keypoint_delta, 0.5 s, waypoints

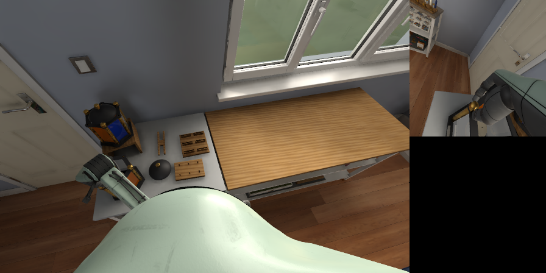R -471 738 249, 0 100 0, -96 0 30, 7, tips 12 37 149, 27 72 150, 8 53 84, -13 50 75. Base. Camera 1667, 0 82 57, 100 0 0

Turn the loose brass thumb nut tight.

R500500500507499497493499502t507494500i495507500m500500499r500500500 B500500500
